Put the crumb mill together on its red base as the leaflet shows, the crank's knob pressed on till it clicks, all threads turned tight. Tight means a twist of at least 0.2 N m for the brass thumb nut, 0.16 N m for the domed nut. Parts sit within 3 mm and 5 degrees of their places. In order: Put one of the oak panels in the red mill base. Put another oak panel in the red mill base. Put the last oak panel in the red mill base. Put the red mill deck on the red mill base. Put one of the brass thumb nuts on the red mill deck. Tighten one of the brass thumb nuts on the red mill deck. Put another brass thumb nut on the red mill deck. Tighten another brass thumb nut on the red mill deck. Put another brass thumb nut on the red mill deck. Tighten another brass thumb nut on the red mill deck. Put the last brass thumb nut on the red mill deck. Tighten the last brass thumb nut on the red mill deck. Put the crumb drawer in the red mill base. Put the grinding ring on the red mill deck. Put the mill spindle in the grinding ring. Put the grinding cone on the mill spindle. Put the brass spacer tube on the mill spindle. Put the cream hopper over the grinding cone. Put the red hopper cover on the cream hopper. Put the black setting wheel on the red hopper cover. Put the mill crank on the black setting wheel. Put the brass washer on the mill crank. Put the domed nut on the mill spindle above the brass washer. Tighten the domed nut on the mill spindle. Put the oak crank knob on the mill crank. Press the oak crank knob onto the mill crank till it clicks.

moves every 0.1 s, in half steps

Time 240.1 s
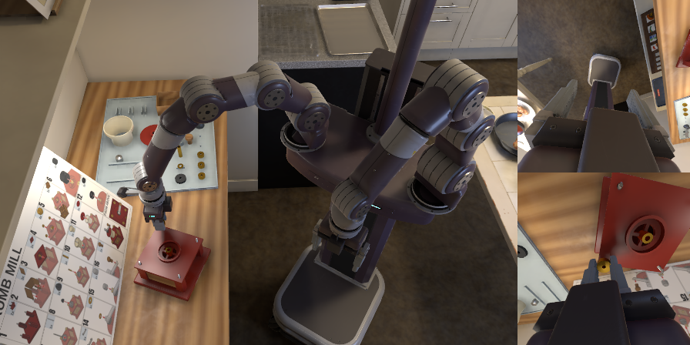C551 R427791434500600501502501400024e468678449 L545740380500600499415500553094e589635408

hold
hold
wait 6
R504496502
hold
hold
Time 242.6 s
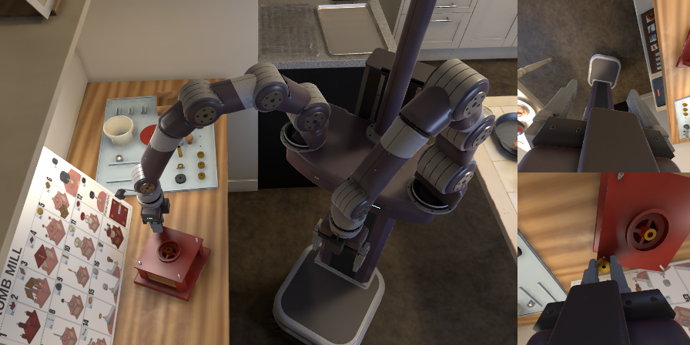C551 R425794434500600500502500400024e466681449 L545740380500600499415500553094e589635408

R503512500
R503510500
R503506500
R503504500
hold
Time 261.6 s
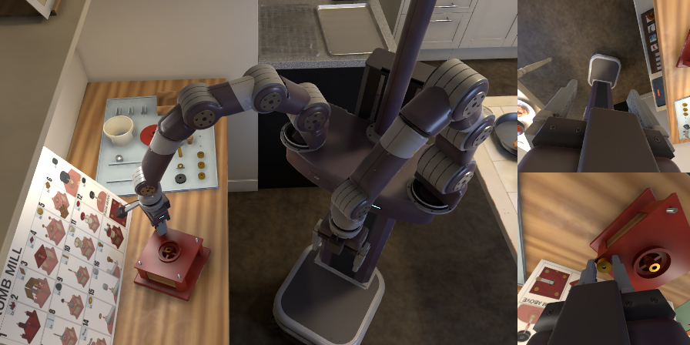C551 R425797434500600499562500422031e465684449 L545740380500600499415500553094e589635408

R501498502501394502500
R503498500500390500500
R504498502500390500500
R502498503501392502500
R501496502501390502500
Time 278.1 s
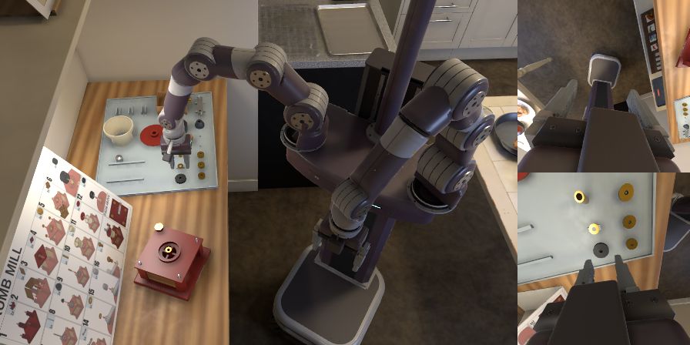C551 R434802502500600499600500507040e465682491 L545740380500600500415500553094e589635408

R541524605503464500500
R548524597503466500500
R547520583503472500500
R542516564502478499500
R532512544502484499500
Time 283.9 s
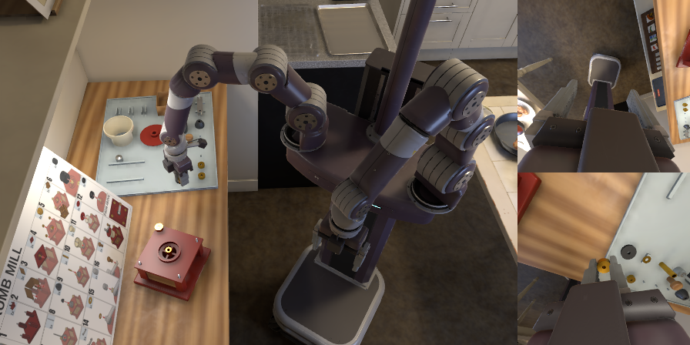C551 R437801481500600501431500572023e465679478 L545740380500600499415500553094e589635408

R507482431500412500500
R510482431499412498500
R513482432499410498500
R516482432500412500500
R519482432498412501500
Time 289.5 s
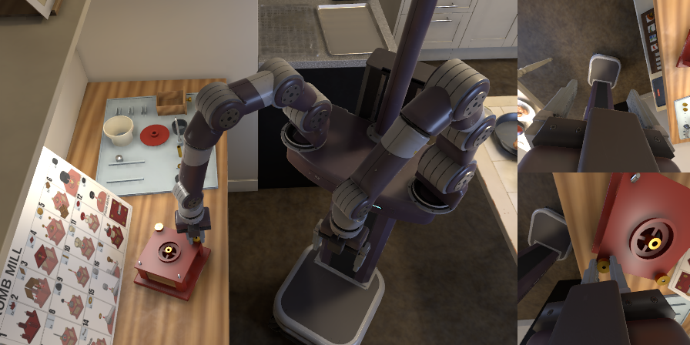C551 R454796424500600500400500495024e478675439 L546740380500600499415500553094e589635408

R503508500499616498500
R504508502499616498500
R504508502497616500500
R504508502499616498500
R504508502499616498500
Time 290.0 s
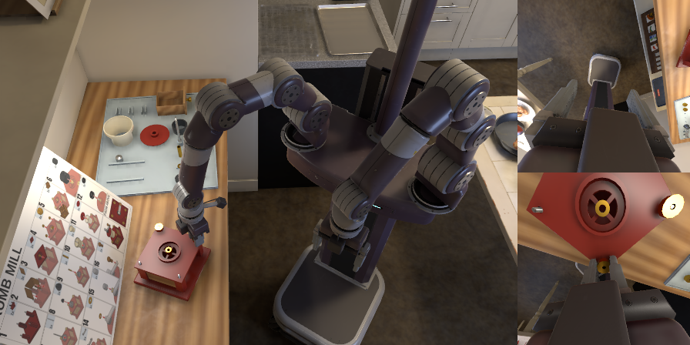C551 R454796424500600500451499587024e478675439 L546740380500600499415500553094e589635408

R504508502499616498500
R504508502499614498500
R504506502499616498500
R504506502499616498500
R504506502497616500500
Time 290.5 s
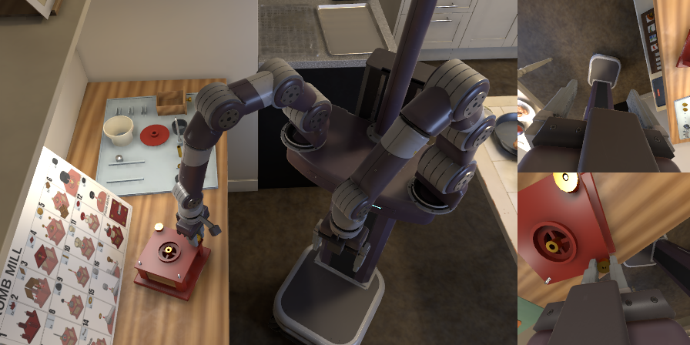C551 R454796424500600501556500583024e478675439 L546740380500600499415500553094e589635408

R504506502497614500500
R504506502499616498500
R504506502499616498500
R504506502499616498500
R506506501499614498500
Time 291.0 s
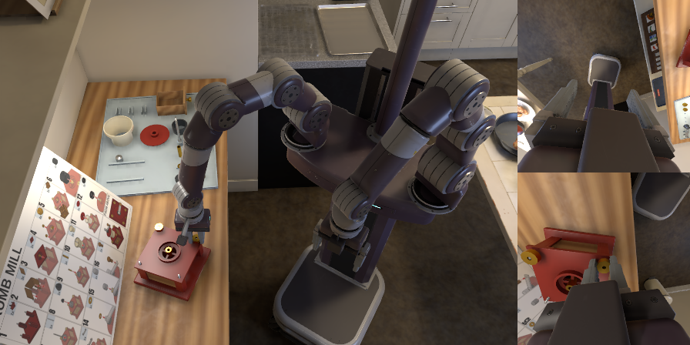C551 R454796424500600500599500488024e478675439 L546740380500600499415500553094e589635408

R506506501500616500500
R506506501500608500500
R506506501499566498500
R504506502500524500500
R504506502500506500500
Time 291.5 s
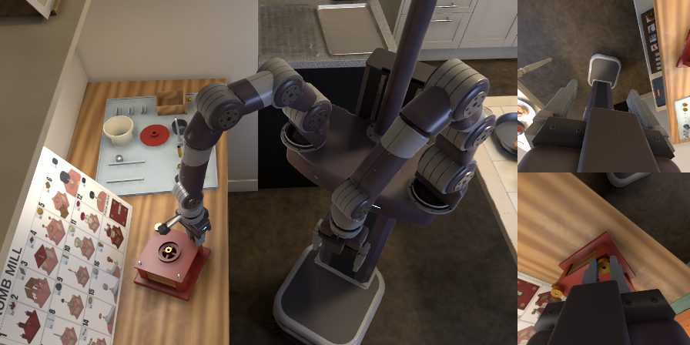C551 R454796424500600500573500432024e478675439 L546740380500600499415500553094e589635408

hold
hold
R506506501500500500510
R506506501500500500508
hold
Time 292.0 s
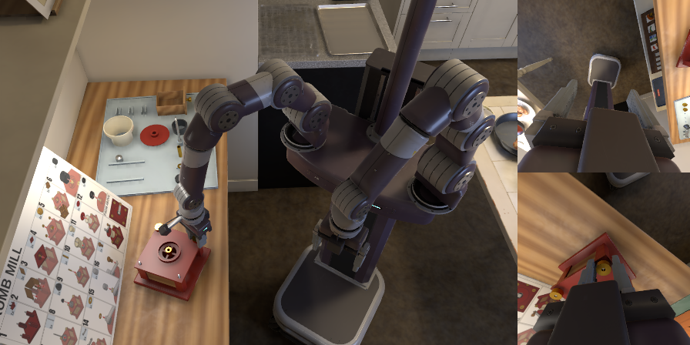C551 R455798424500600501573500431031e478675439 L545740380500600499415500553094e589635408

hold
R501496502500492500500
R501498502500452500500
R501498502500412500500
R501498502500394500500
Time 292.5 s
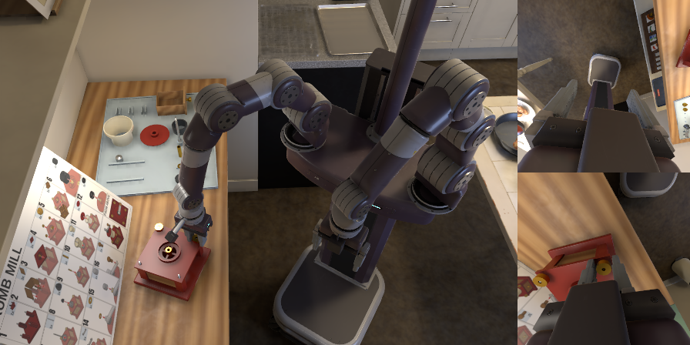C551 R455797424500600500596500471031e477675439 L545740380500600499415500553094e589635408

R503496500500390500500
R503496500500390500500
R503498500500390500500
R501498502501392502500
R501498502501392502500
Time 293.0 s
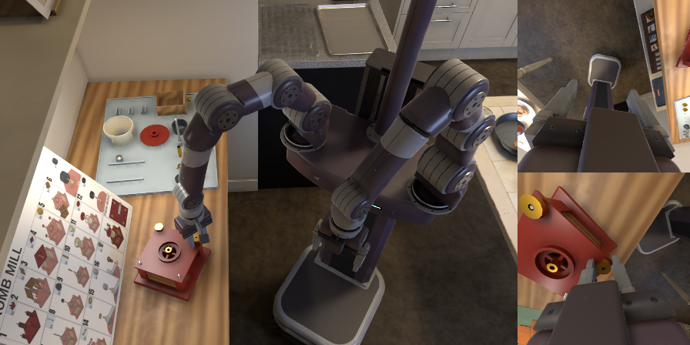C551 R454797424500600501572500569031e478675439 L545740380500600499415500553094e589635408

R503498500500390500500
R503498500500390500500
R503496500500390500500
R503496500500390500500
R501498502501390502500
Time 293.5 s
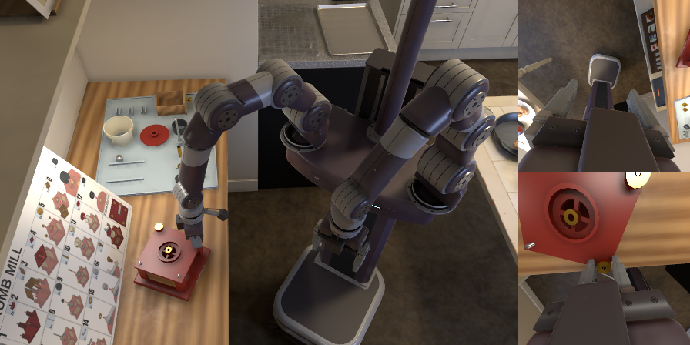C551 R454797424500600500475500597031e478675439 L545740380500600499415500553094e589635408

R501498502501392502500
R503498500501392502500
R503498500501390502500
R503496500502390499500
R503496500502390499500
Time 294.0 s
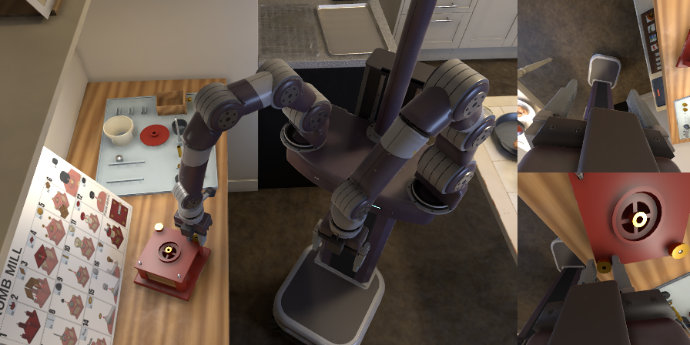C551 R454797424500600500407500536031e477675439 L545740380500600499415500553094e589635408

R503498500501390502500
R503498500501390502500
R503496500500392500500
R503496500500390500500
R504498502501390502500
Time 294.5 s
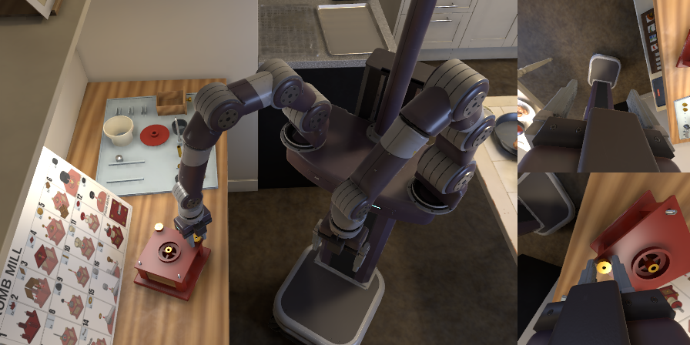C551 R454796424500600500423500436031e478675439 L545740380500600499415500553094e589635408

R504498502501390502500
R503498500500390500500
R503498500500398500500
R503498500500438500500
hold
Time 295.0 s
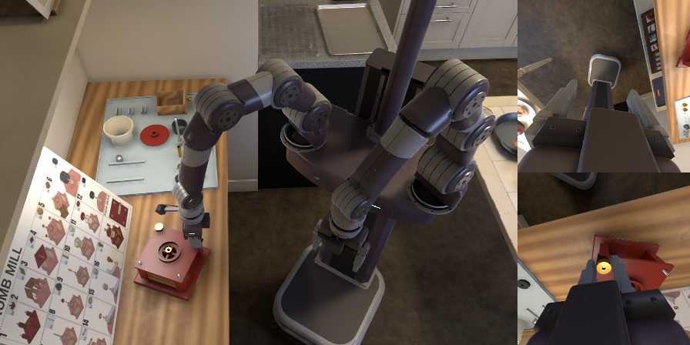C551 R455796424501600500503500400031e478675439 L545740380500600499415500553094e589635408

hold
hold
R502498503498500501495
hold
R503498500500500500495
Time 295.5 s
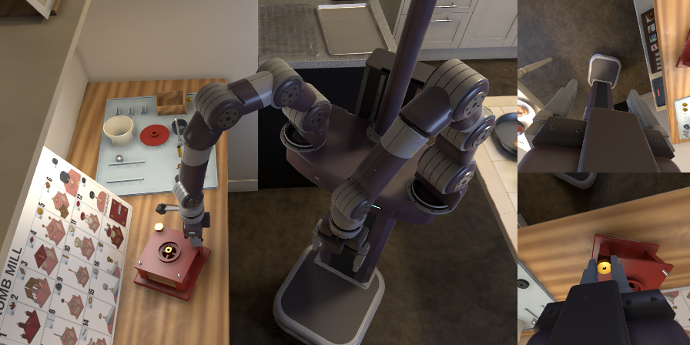C551 R455796424500600500503500400024e478674439 L545740380500600499415500553094e589635408

hold
R503498500500500500495
hold
R503498500500526500500
R503498500500570500500
R501498502500600500500
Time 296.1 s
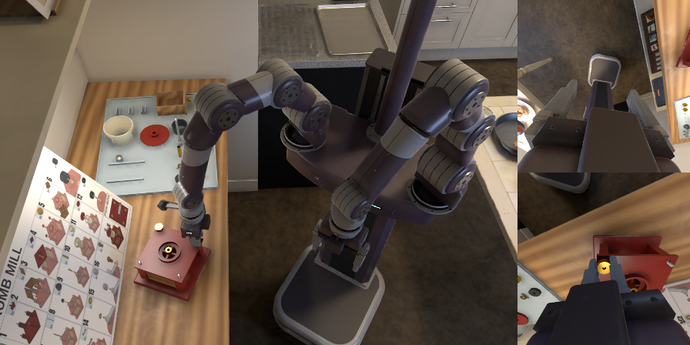C551 R455796424500600500478500403023e478674439 L545740380500600499415500553094e589635408

R501498502499608498500
R501498502499610498500
R501498502500608500500
R501498502500610500500
R501498502497610500500
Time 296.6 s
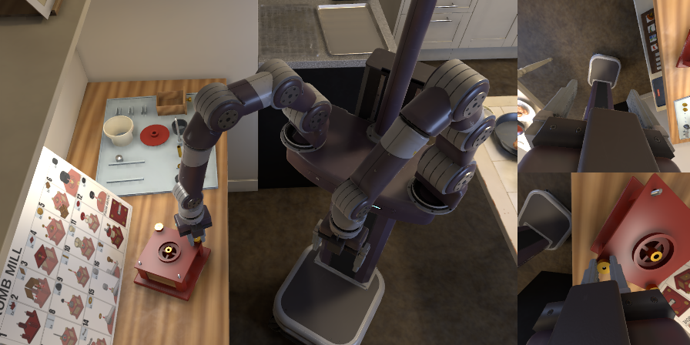C551 R454797424500600500404500470023e478674439 L545740379500600499415500553094e589635408

R502498503497610500500
R501498504500610500500
R502498503500610500500
R504498505499610498500
R504498505499608498500
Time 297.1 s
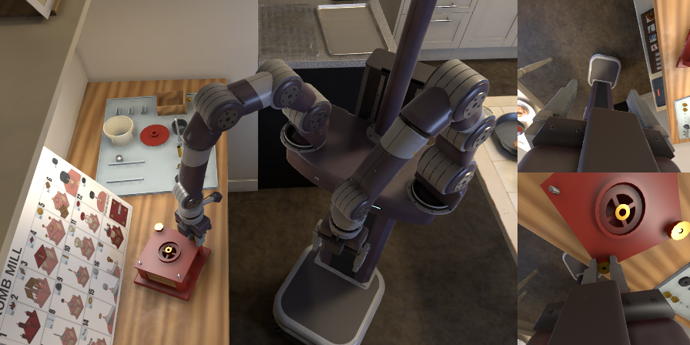C551 R454797424499600500428500569024e477674439 L545740379500600499415500553094e589635408

R504498505499610498500
R504498505499610498500
R505498504499610498500
R505498504497610500500
R505498504497610500500
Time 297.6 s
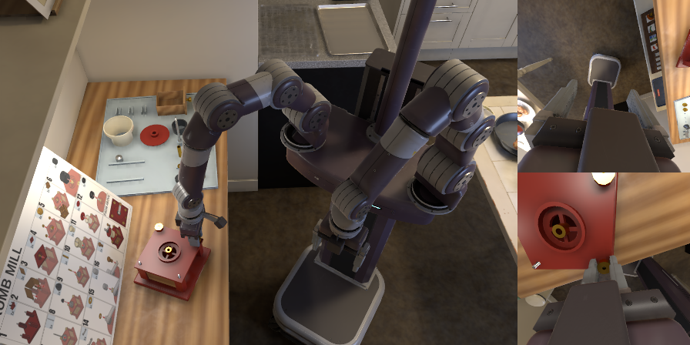C551 R454797424499600500525500597024e477674439 L545740380500600499415500553094e589635408

R507498502499608498500
R507498502499610498500
R507498502499610498500
R507498502499608498500
R506498501497608500500
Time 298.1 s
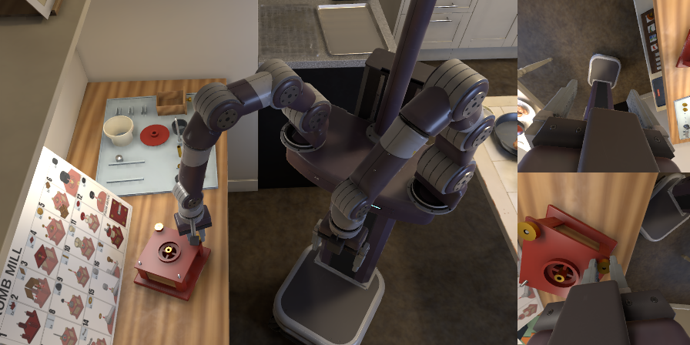C551 R454797425500600500597500526024e477674439 L545740380500600499415500553094e589635408

R506498501497610500500
R506498501500612500500
R504498499500610500500
R504498499499584498500
R504498499499540498500
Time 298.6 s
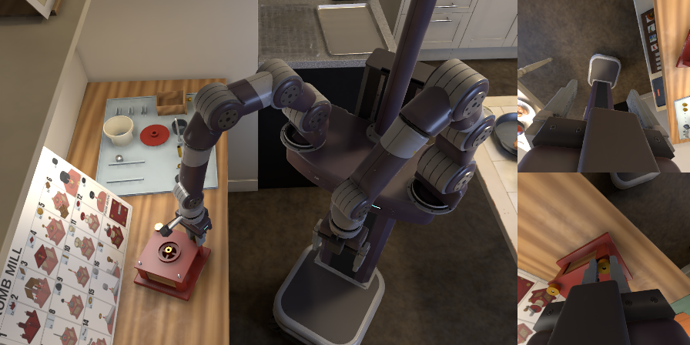C551 R455797425500600501575500434024e478675439 L545740380500600499415500553094e589635408

hold
hold
R503498500500500500510
R503498500500500500508
hold
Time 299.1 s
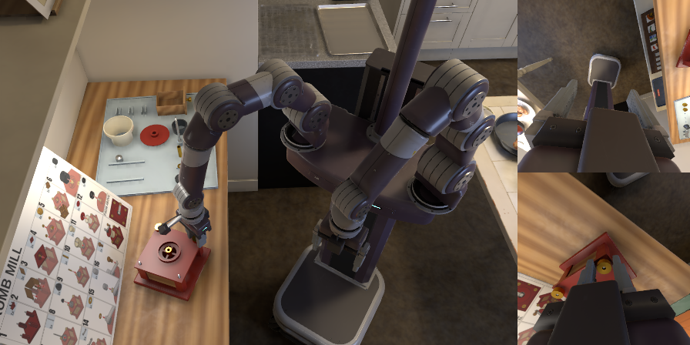C551 R455797424500600501572501431032e478675439 L545740380500600499415500553094e589635408

R503496500
R503496500500492500500
R503498500500452500500
R501498502500410500500
R502498503500394500500
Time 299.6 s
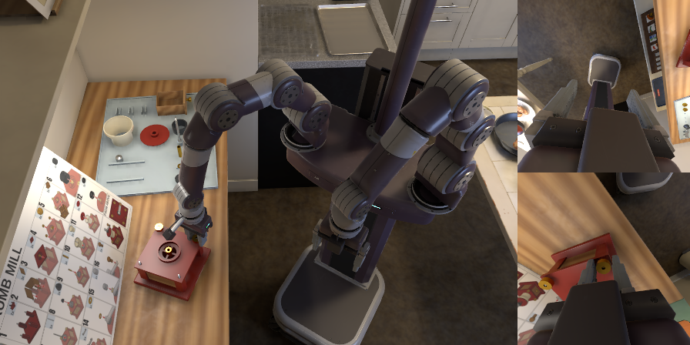C551 R455797424500600501592500461031e478674439 L545740380500600499415500553094e589635408

R504498502501392502500
R501498502501390502500
R500498500500390500500
R501498502500392500500
R501498502500390500500
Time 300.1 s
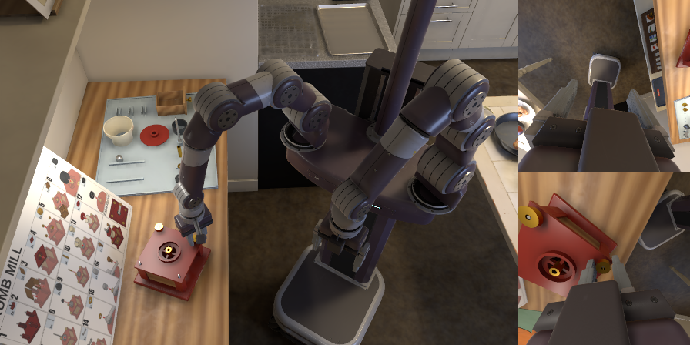C551 R455797425500600500580500560031e477674439 L545740380500600499415500553094e589635408

R500498500500390500500
R502498499501390502500
R503496500501390502500
R503496500500392500500
R500498500500392500500
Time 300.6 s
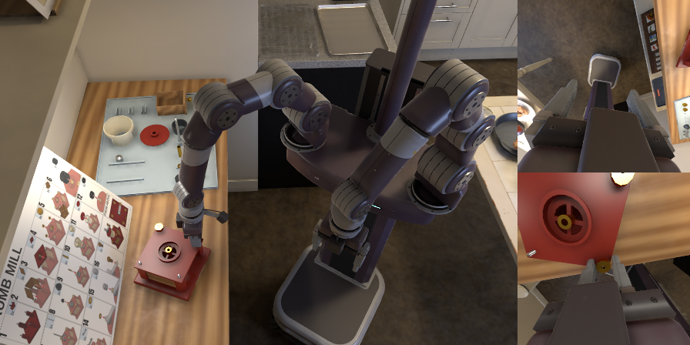C551 R454797425500600500487500599031e477674439 L545740380500600499415500553094e589635408

R500498500501390502500
R503498500501390502500
R503498500501390502500
R503498500501390502500
R503498500501390502500
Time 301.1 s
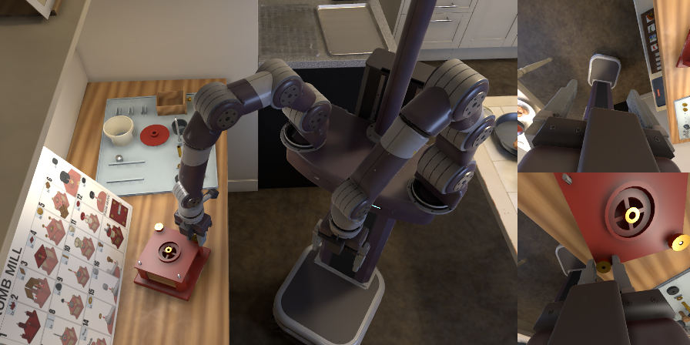C551 R454797424500600500412500547031e477674439 L545740380500600499415500553094e589635408

R503498500501390502500
R503498500501390502500
R504498499500390500500
R504498499502390499500
R504498502501390502500
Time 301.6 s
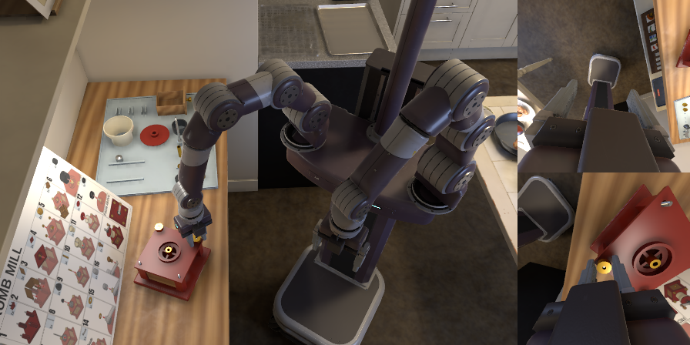C551 R454797424501600500423500437031e477675439 L545740380500600499415500553094e589635408

R504498502501392502500
R504498502501390502500
R503498500500398500500
R503498500500438500500
hold
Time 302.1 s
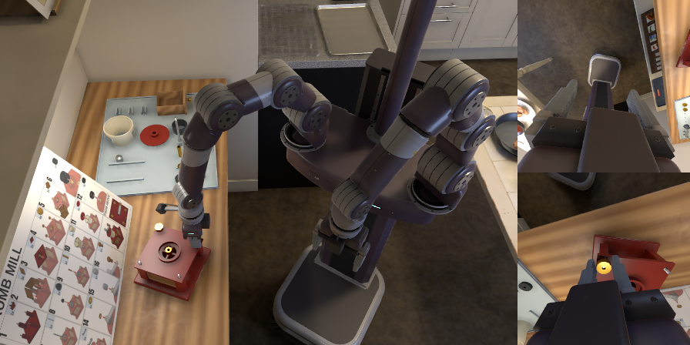C551 R455797424501600500501500400031e478675439 L545740380500600499415500553094e589635408

R501498502500498500500
hold
hold
R503498500498500501495
hold
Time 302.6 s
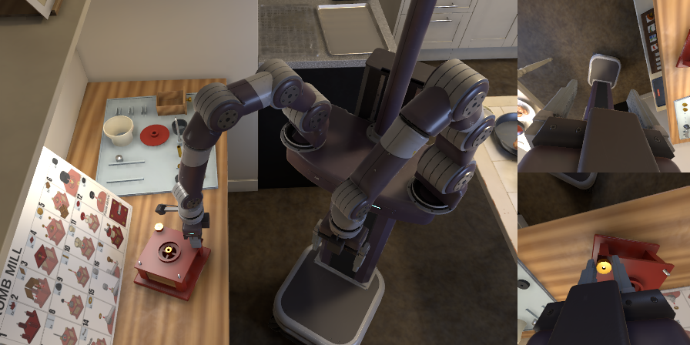C551 R455797424500600500502500400027e477675439 L545740380500600499415500553094e589635408

R504496502500500500495
hold
R503498500501500502495
hold
R503498500500508500500
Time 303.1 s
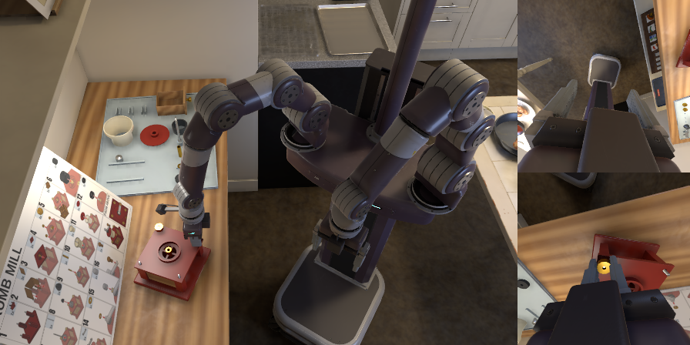C551 R455797424500600500503500400024e478675439 L545740380500600499415500553094e589635408

R503498500499548498500
R503498500499588498500
R503498500499606498500
R503498500499610498500
R503498500499610498500
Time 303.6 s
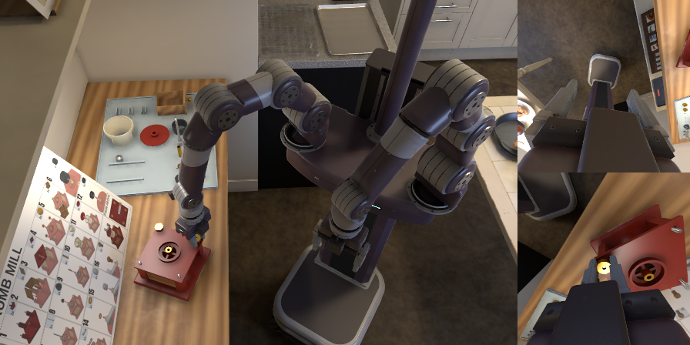C551 R455797424500600500439500420024e477675439 L545740379500600499415500553094e589635408

R501498502497610500500
R501498502497608500500
R501498502499608498500
R502498503499610498500
R502498503499610498500
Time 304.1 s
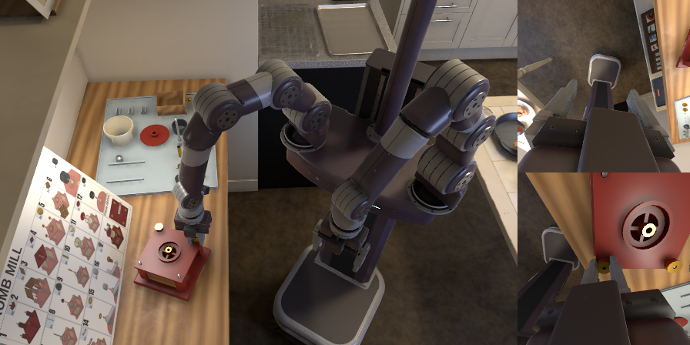C551 R454797424500600499403500524024e477674439 L545740379500600499415500553094e589635408

R502498503499610498500
R502498503499610498500
R502498503499610498500
R504498502499608498500
R505498504497608500500
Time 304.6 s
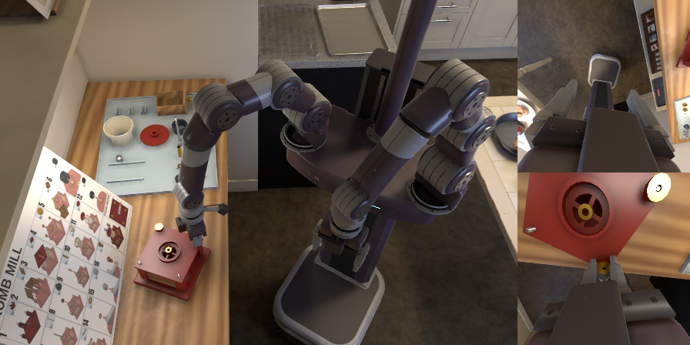C551 R454797424499600500473500596024e477674438 L545740380500600499415500553094e589635408

R505498504497610500500
R505498504499612498500
R505498504499612498500
R507498502497610500500
R506498501497608500500
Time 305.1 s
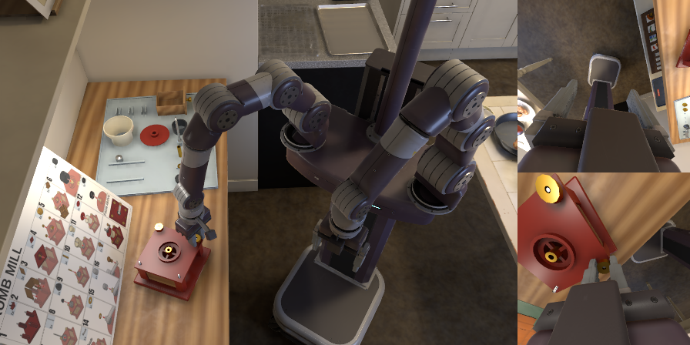C551 R454797424499600501563500578024e477674438 L545740379500600499415500553094e589635408

R506498501497610500500
R506496501497610500500
R506496501497610500500
R506498501497612500500
R506498501497610500500
